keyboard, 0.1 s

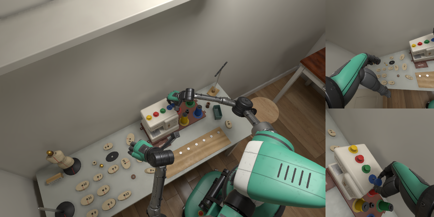R 21 1218 692, 1 100 0, -81 0 58, 11, tips 15 28 124, 15 63 125, 7 45 62, -10 42 56, -22 42 51. L -101 890 270, 0 100 0, 79 0 -61, 96, tips 15 12 123, 21 -106 124, 4 -106 125, -13 -107 122, -28 -104 102. Base. Camera 1507, -3 88 48, 100 4 0

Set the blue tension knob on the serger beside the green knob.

R> a5 f8 w3 x11
